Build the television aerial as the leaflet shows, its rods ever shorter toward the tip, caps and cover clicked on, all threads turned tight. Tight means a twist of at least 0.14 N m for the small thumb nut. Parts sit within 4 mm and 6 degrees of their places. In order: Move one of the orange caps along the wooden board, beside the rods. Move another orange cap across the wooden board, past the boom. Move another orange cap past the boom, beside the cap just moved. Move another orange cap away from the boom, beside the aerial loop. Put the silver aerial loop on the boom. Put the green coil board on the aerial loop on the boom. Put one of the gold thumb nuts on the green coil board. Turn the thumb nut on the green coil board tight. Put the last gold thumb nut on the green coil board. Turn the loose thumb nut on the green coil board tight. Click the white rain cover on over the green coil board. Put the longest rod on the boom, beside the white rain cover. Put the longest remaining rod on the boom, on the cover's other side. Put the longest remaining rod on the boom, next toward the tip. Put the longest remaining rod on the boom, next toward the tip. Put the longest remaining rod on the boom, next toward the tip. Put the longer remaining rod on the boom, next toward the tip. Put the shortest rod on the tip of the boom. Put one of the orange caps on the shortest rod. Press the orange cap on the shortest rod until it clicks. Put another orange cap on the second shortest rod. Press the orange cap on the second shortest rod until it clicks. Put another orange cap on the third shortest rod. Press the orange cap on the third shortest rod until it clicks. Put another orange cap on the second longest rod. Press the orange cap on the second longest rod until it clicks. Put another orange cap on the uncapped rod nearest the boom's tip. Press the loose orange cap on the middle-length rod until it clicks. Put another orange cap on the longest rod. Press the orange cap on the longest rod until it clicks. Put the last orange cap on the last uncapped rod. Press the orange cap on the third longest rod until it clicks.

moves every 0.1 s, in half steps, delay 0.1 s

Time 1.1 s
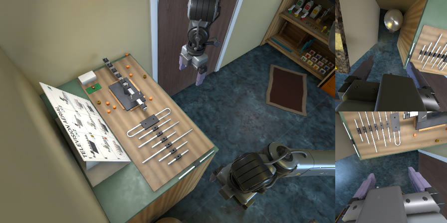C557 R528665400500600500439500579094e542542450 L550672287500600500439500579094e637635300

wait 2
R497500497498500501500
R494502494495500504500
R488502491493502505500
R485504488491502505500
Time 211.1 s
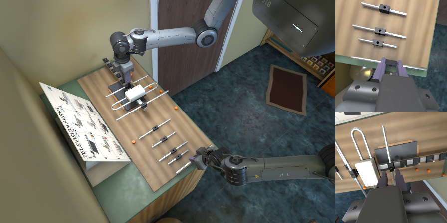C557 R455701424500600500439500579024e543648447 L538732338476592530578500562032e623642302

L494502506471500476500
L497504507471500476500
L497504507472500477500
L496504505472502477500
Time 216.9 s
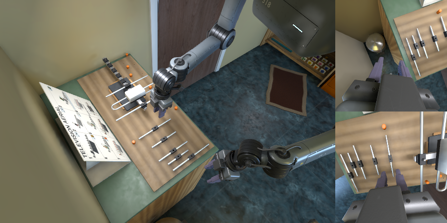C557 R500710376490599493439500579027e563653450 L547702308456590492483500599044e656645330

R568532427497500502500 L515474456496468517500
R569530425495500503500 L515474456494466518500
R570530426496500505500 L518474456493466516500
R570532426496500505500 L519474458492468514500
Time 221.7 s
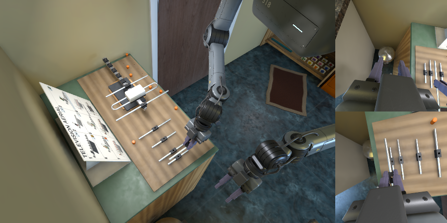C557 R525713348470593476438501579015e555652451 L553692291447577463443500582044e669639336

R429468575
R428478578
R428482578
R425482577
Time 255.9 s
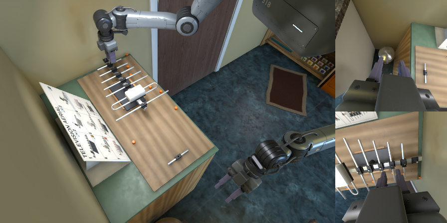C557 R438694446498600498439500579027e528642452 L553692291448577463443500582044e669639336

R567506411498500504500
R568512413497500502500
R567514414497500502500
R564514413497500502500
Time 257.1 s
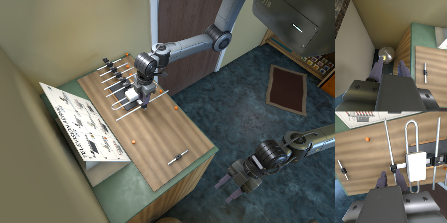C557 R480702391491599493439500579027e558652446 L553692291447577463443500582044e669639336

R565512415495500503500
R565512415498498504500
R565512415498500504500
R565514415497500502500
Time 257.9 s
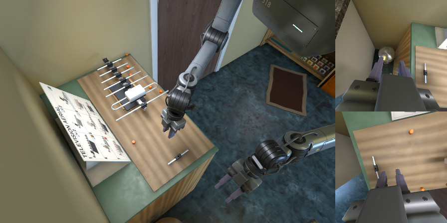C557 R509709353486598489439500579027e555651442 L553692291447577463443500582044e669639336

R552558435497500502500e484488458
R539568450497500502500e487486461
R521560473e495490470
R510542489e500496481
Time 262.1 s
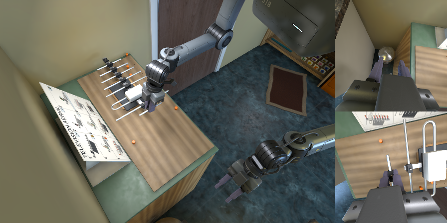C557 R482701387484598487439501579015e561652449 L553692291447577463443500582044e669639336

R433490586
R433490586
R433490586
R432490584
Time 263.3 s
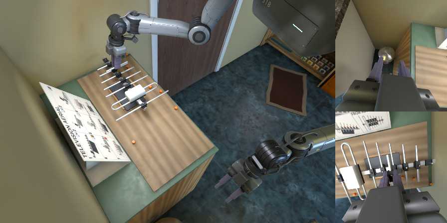C557 R437695444484598487439501579015e533644450 L553692291447577463443500582044e669639336

R434496588
R435506585
R438524578
R448538568
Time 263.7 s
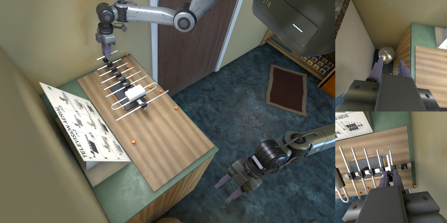C557 R423697463484598487439501579015e519635462 L553692291447577463443500582044e669639336

R470542542
R487538517
R498526501
hold
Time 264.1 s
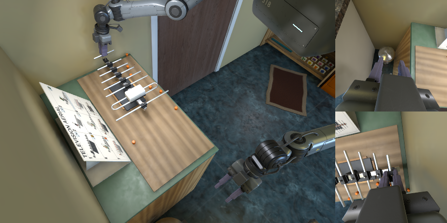C557 R419705469484598487439501579015e513629467 L553692291447577463443500582044e669639336

R500500500
hold
R500502500
R500506500
R501512502
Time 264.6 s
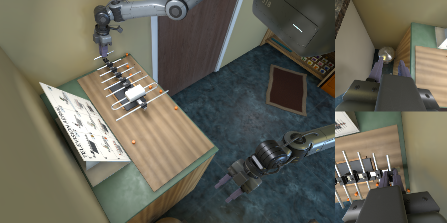C557 R419705469484598487439500579015e513629467 L553692291447577463443500582044e669639336

R503514501
R502514499
R500522500
R500528500
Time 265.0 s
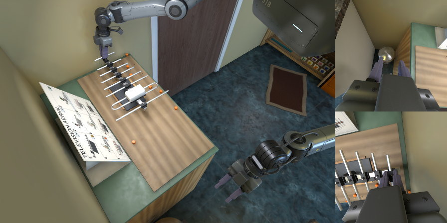C557 R419709469484598487439500579015e512628468 L553692291447577463443500582044e669639336

R500522500
R500516500
R500508500
R500502500
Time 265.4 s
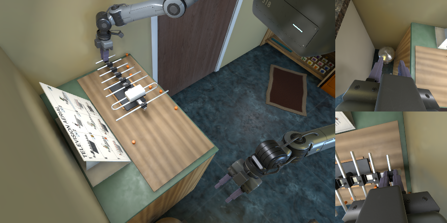C557 R419713469484598487439500579015e510627468 L553692291447577463443500582044e669639336

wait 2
R502502499500500500510
R502500499500500500509
hold
R500500500
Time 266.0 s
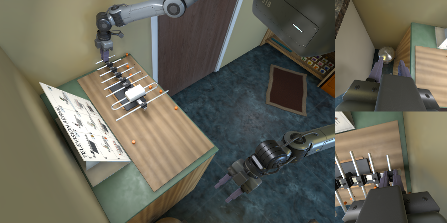C557 R419713469484598487439500579015e511627468 L553692291447577463443500582044e669639336

hold
hold
hold
hold
R500482500
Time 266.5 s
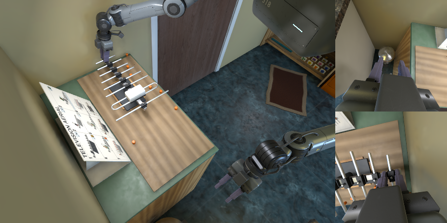C557 R419713469484598487439500579024e511627468 L553692291447577463443500582044e669639336

R500462500
R504440502
R514430503499500503504
R536450513496500505500
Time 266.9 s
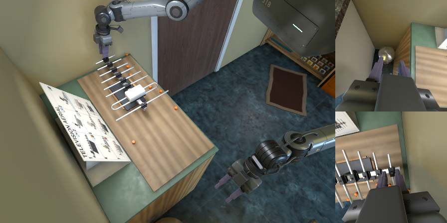C557 R420701469483598487439500579024e516632466 L553692291447577463443500582044e669639336

R562482520491498508500
R582510529489500512500
R589530534490500514500
R580552530491500512500e573538497
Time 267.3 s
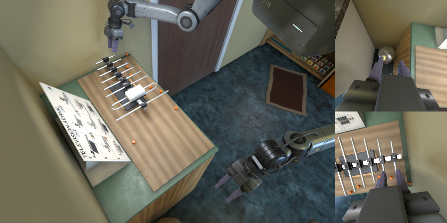C557 R436701475474595480439500579028e532643462 L553692291447577463443500582044e669639336

R561568523494500509500
R533584512496500505500
R511594503
R503576501
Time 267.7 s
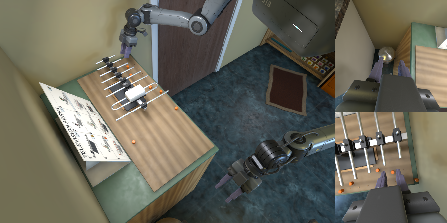C557 R445719478470593477439500579028e541647467 L554692291447577463443500582044e669639336

R501548502
R501524502
hold
hold
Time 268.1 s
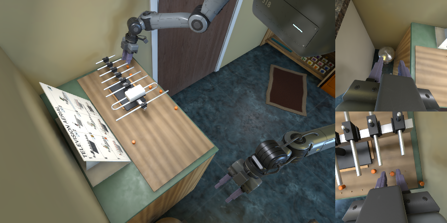C557 R445725479470593477439500579028e540646469 L553692291447577463443500582044e669639336

hold
R499514498
R499528498
R499536498
R500538500
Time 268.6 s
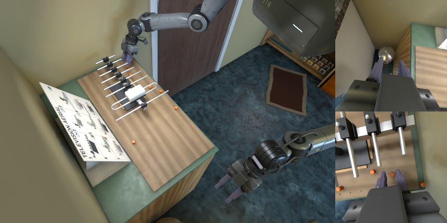C557 R445729478470593477439500579028e539645470 L553692291447577463443500582044e669639336

R500534500
R499528498
R499516498
hold
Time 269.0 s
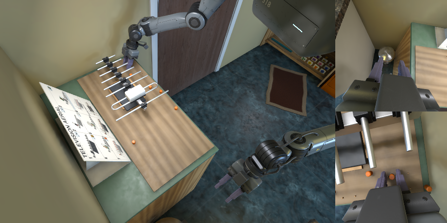C557 R445736478470593477439500579028e536644472 L553692291447577463443500582044e669639336

hold
R501500502500500500472
hold
hold
R500502500
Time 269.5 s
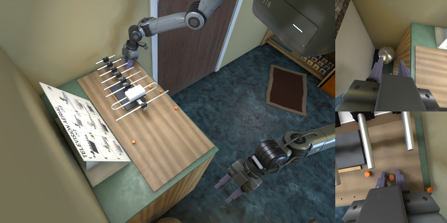C557 R445737478470593477439500579015e536644472 L553692291447577463443500582044e669639336

hold
hold
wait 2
R500488500
R500470500
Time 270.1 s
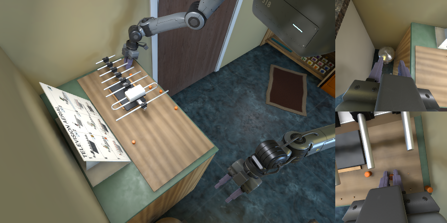C557 R445736478470593477439500579015e537644472 L553692291447577463443500582044e669639336

R500444500
R499422498e521512477
R499410498e512510469
R499404498
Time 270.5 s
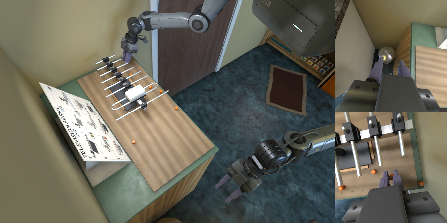C557 R445720478470593477439500579015e541647467 L553692291447577463443500582044e669639336

R497404499
R489412497
R467434488
R444456478
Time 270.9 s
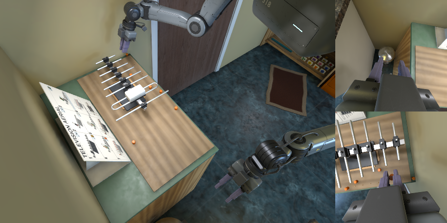C557 R442702477470593477439500579015e536646461 L553692291447577463443500582044e669639336

R423478470
R414494468
R418508471
R429518473
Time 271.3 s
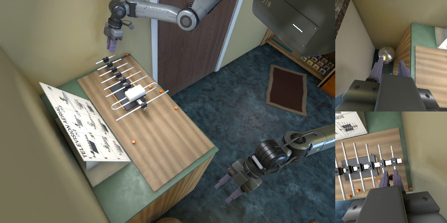C557 R424700470471593477439500579015e524638465 L553692291447577463443500582044e669639336

R456524485
R481526495
R496518498
hold
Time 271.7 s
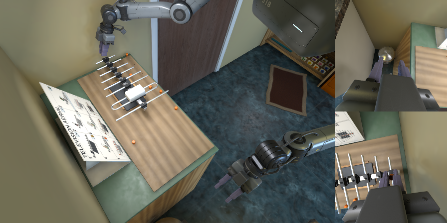C557 R418704468470593477439500579015e519634468 L553692291447577463443500582044e669639336

hold
hold
R500508500
R500514500
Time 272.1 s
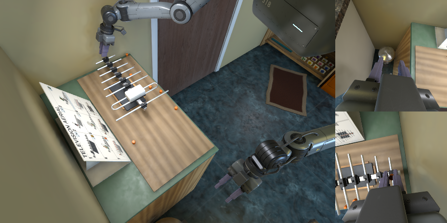C557 R418705468470593477439500579015e519634468 L553692291447577463443500582044e669639336

R498514501
R498512501
R500508500
hold
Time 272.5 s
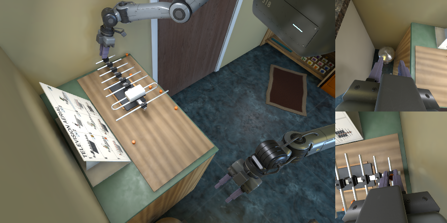C557 R418708468470593477439500579015e518634468 L553692291447577463443500582044e669639336

hold
hold
R500506500
R502514499
R503518498
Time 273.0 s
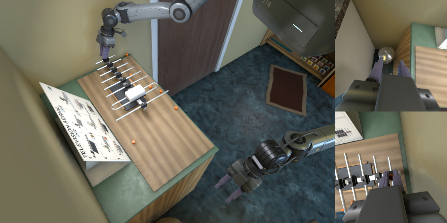C557 R418708468470593477439500579015e518633468 L553692291447577463443500582044e669639336

R505522497
hold
R507522496
hold
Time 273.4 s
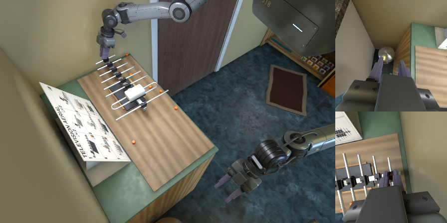C557 R418709468470593477439499579015e518633468 L553692291447577463443500582044e669639336

hold
R507514496
R505508497
R503506498
R503502501
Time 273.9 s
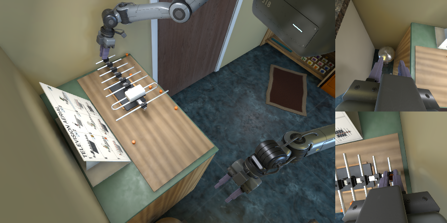C557 R418709468470593477439500579015e518634468 L553692291447577463443500582044e669639336

R503500501
hold
hold
R500502500500500500510
R500502500500500500509
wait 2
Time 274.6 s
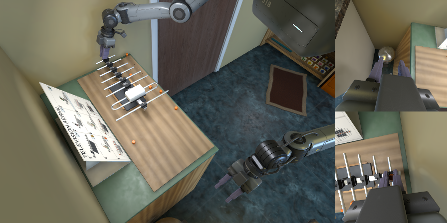C557 R418709468470593477439500579025e518634468 L553692291447577463443500582044e669639336

hold
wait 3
R500488500
R500476500502500499476
R501480502504500495500
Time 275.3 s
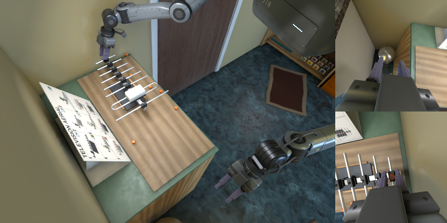C557 R418707468470593477439500579024e518634468 L553692291447577463443500582044e669639336

R503492501507500489500
R501500502513500480500
R502502503519500474500
R505502504523500472500
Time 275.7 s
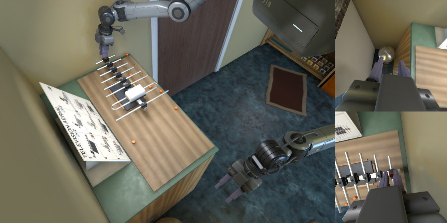C557 R419706468481597485439500579001e513629468 L553692291447577463443500582044e669639336

R508502505521500473500
R504502502516500481500
R502500503510500486500
R504500502505500492500
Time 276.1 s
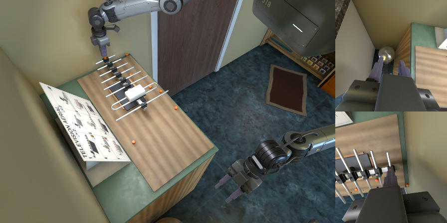C557 R419706469498600498439500579000e504620466 L553692291447577463443500582044e669639336

R501500502
R500504500
R499508498
R500510500
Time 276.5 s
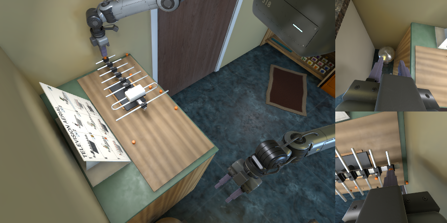C557 R420706470500600500439500579000e503618466 L553692291447577463443500582044e669639336

R500508500
hold
hold
R503512498
